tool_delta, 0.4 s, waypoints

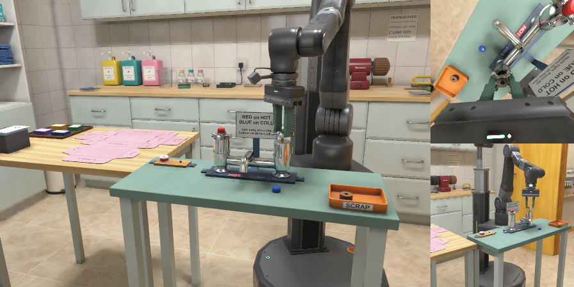R 173 220 888, 0 100 0, -46 0 89, 31. Camera 1175, -1 27 96, 100 3 0

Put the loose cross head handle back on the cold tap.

R499500524500500500489
